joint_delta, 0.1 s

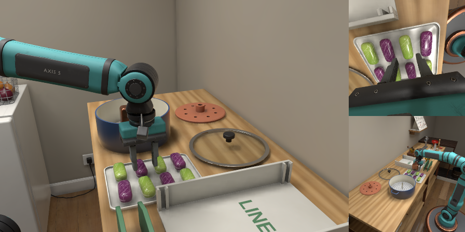R joints 36 -7 108 1 79 -115, 480 -307 950, 0 1 -100, -98 20 0, 44. Camera 192 -942 1381, 48 79 -39, 85 -53 -2

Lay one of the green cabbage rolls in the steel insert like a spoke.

R509506525496468492500
